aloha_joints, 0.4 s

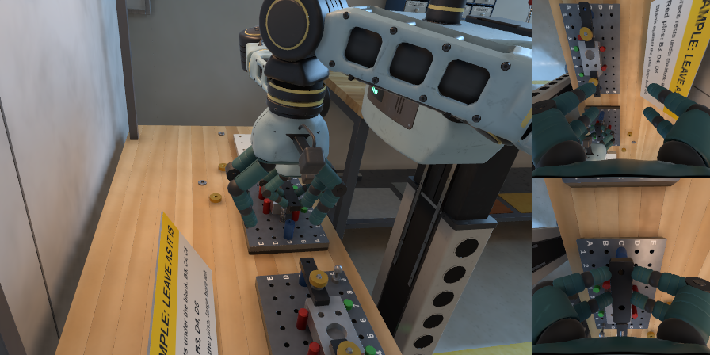R joints 82 8 -95 108 -100 87 -78, 312 60 92, 0 0 -100, 100 -1 0, 19, tips 19 -17 108, 19 18 108, -19 18 108, -19 -17 108. L joints 122 73 -108 118 -76 97 44, 403 301 251, 0 0 -100, 100 -1 0, 64, tips 19 40 124, 19 -39 124, -19 -40 124, -19 40 124. Torso joints 738. Base. Camera 513 667 516, -20 -84 -50, -98 18 9
[2.133, 1.268, -1.879, 2.052, -1.321, 1.699, 0.763, 0.57, 0.019, 0.040, 0.124, 0.019, -0.039, 0.124, -0.019, -0.040, 0.124, -0.019, 0.040, 0.124, 1.425, 0.133, -1.655, 1.893, -1.743, 1.516, -1.365, 0.17, 0.019, -0.017, 0.108, 0.019, 0.018, 0.108, -0.019, 0.018, 0.108, -0.019, -0.017, 0.108, 0.738, 0.000, 0.000, 0.000]

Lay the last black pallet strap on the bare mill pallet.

[2.133, 1.268, -1.879, 2.052, -1.321, 1.699, 0.763, 0.57, 0.019, 0.041, 0.124, 0.019, -0.039, 0.124, -0.019, -0.039, 0.123, -0.019, 0.040, 0.124, 1.420, 0.154, -1.666, 1.909, -1.753, 1.508, -1.367, 0.04, 0.019, -0.009, 0.103, 0.019, 0.006, 0.101, -0.019, 0.006, 0.100, -0.019, -0.006, 0.100, 0.738, 0.000, 0.000, 0.000]
